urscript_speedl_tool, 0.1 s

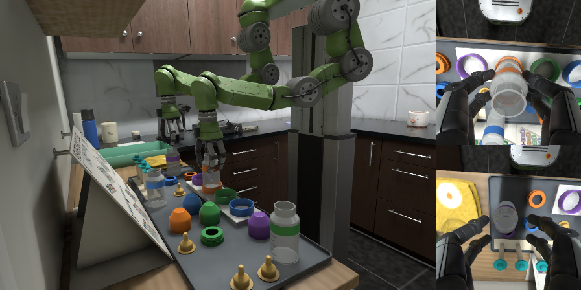R -196 203 1019, 1 100 0, 54 -1 -84, 59, tips 18 -37 147, 18 38 146, -18 38 146, -18 -38 146. L -36 249 796, 0 100 0, 51 0 -86, 39, tips 19 28 146, 18 -28 146, -18 -27 146, -18 28 146. Base. Camera 354, -1 22 98, 100 5 0

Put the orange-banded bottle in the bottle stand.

speedl(in_tool([-0.005, -0.009, 0.007, 0.03, 0.02, -0.02]), a=5) # right
rq_move(135) # right
set_thumb([0.000, 0.000, 0.000]) # right
set_index([0.000, 0.000, 0.000]) # right
set_middle([0.000, 0.000, 0.000]) # right
set_ring([0.000, 0.000, 0.000]) # right
speedl(in_tool([0.000, -0.001, 0.025, 0.00, 0.00, 0.00]), a=5) # left
rq_move(206) # left
set_thumb([0.000, 0.000, 0.000]) # left
set_index([0.000, -0.021, 0.008]) # left
set_middle([0.000, -0.012, 0.010]) # left
set_ring([0.000, 0.012, 0.006]) # left
set_base([0.000, 0.000, 0.00])
